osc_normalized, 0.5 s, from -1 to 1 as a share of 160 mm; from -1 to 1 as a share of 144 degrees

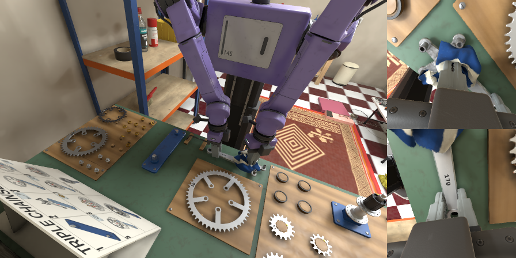R 343 10 11, -1 15 -99, 100 5 0, 21. L 341 144 36, 0 0 -100, 63 -78 0, 3. Base. Camera 840 99 546, -70 -28 -65, -43 90 8

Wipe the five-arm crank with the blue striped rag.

[0.000, 0.000, 0.000, 0.000, 0.000, 0.000, 1.00, -0.071, 0.099, -0.005, 0.000, 0.000, 0.000, 0.89, 0.000, 0.000, 0.000]
